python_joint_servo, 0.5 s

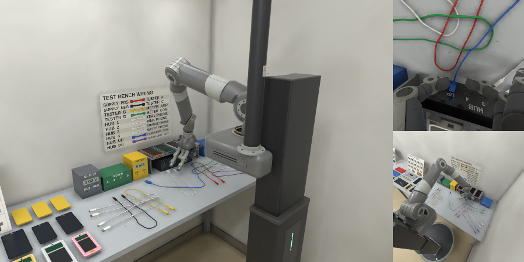R joints -13 69 -37 94 -103 -33 26, 642 -179 46, 15 -13 -98, -16 97 -16, 31, tips 0 -30 158, 30 124 158, 0 24 160, -30 125 157. Torso joints 877. Base. Camera -558 855 721, 70 -65 -30, -67 -74 1
arm.servo_j([-0.229, 1.212, -0.646, 1.643, -1.795, -0.579, 0.449])
arm.gripper.move(0.031)
arm.move_thumb(0.000, -0.030, 0.158)
arm.move_index(0.030, 0.124, 0.158)
arm.move_middle(0.000, 0.024, 0.160)
arm.move_ring(-0.030, 0.125, 0.157)
torso.move(0.877)
base.move(0.000, 0.000, 0.000)

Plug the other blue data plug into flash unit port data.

arm.servo_j([-0.399, 1.111, -0.651, 1.777, -1.833, -0.622, 0.546])
arm.gripper.move(0.028)
arm.move_thumb(0.000, -0.027, 0.158)
arm.move_index(0.030, 0.125, 0.157)
arm.move_ring(-0.030, 0.124, 0.157)
base.move(0.000, 0.000, -0.001)
